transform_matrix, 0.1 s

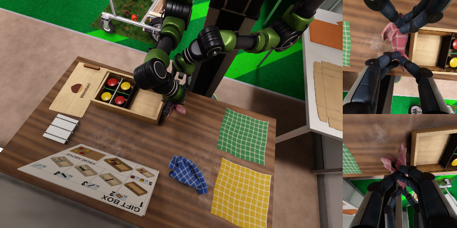R 457 -119 238, -25 -1 -97, 6 -100 0, 0, tips 0 -4 146, 12 8 147, -12 3 147. L 381 -124 238, 29 1 -96, 4 -100 0, 0, tips 0 5 147, 12 -7 148, -12 -9 147. Base. Camera 774 -59 813, -41 -8 -91, -34 94 7
right matrix: 0.966 0.056 -0.250 0.457 0.055 -0.998 -0.012 -0.119 -0.251 -0.003 -0.968 0.238; gripper: 0.000; thumb: 0.000 -0.004 0.146; index: 0.012 0.008 0.147; middle: -0.012 0.003 0.147
left matrix: 0.955 0.044 0.292 0.381 0.042 -0.999 0.013 -0.124 0.292 0.000 -0.956 0.238; gripper: 0.000; thumb: 0.000 0.005 0.147; index: 0.012 -0.007 0.148; middle: -0.012 -0.009 0.147
base: 0.000 0.000 0.000

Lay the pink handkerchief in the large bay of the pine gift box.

right matrix: 0.967 0.056 -0.250 0.457 0.055 -0.998 -0.012 -0.118 -0.250 -0.002 -0.968 0.238; thumb: 0.000 0.006 0.142; index: 0.012 -0.001 0.144; middle: -0.012 -0.001 0.144
left matrix: 0.955 0.052 0.291 0.381 0.050 -0.999 0.015 -0.123 0.292 0.000 -0.957 0.238; thumb: 0.000 -0.006 0.142; index: 0.012 0.001 0.144; middle: -0.012 -0.001 0.144
base: 0.001 -0.053 0.002
